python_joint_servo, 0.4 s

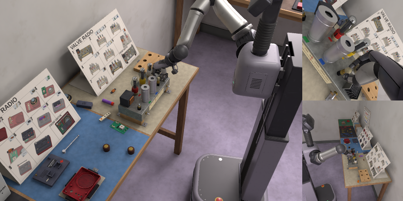R joints 131 30 39 124 -118 -54 110, 474 -77 134, 0 0 -100, 99 -15 0, 9, tips 13 25 104, 13 55 105, 5 37 61, -8 35 54. Torso joints 769. Base. Camera 311 1227 1289, 11 -70 -71, -99 -16 1
arm.servo_j([2.286, 0.526, 0.675, 2.166, -2.058, -0.939, 1.912])
arm.gripper.move(0.009)
arm.move_thumb(0.013, 0.025, 0.104)
arm.move_index(0.013, 0.055, 0.105)
arm.move_middle(0.005, 0.037, 0.061)
arm.move_ring(-0.008, 0.035, 0.054)
torso.move(0.769)
base.move(0.000, 0.000, 0.000)

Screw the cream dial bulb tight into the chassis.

arm.servo_j([2.284, 0.525, 0.675, 2.164, -2.060, -0.939, 1.913])
arm.gripper.move(0.000)
arm.move_thumb(0.002, 0.032, 0.104)
arm.move_index(0.024, 0.049, 0.105)
